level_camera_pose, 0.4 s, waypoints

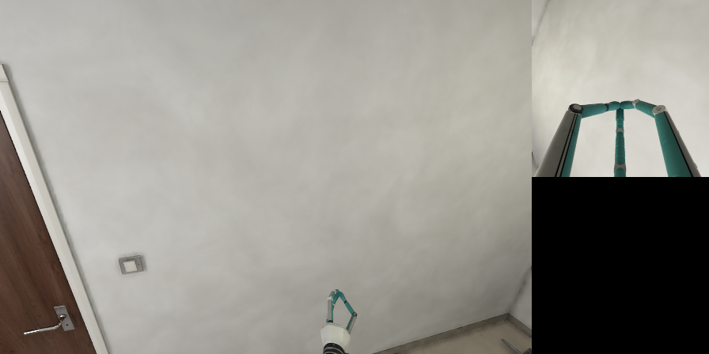R 254 701 642, 32 0 95, -95 3 32, 0, tips 0 -7 199, 5 2 200, -5 2 200. Base. Camera 1984, 0 36 93, 100 1 0
R564675410532500595405503532000t500500500i500500500m500500500 B500500500

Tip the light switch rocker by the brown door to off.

R563675410532500595405503532000t500504499i495496498m505496498 B500602642
